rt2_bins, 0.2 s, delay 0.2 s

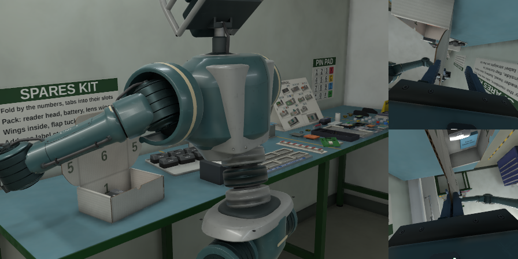R 495 -95 1059, 3 82 -57, -100 4 1, 3. L 533 159 985, -4 -95 -31, 100 -4 1, 59. Base. Camera -517 907 1346, 56 -80 -22, -82 -57 -2

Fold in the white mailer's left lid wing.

0 128 128 128 128 128 128 255 115 116 128 128 128 128 117 128 128 128
